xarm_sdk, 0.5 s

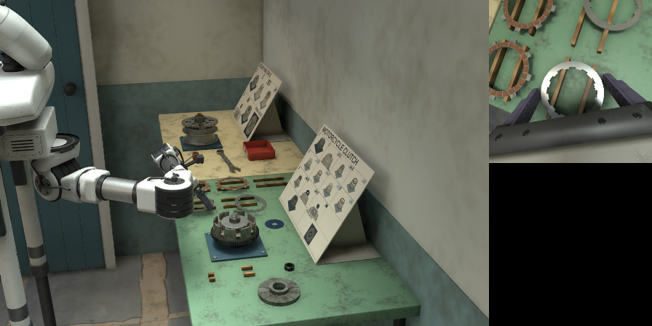R 636 219 25, 46 27 -84, 50 -87 -1, 110. Base. Camera 483 -1480 848, 17 91 -38, 98 -18 -1
arm.set_servo_cartesian([636.4, 219.1, 25.4, -179.6, -32.5, 29.6])
arm.set_gripper_position(848)
base.move(0.0, 0.0, 0.0)

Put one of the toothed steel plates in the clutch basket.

arm.set_servo_cartesian([636.0, 218.2, 35.3, -179.6, -32.5, 29.6])
arm.set_gripper_position(694)
base.move(0.1, 0.2, 0.0)
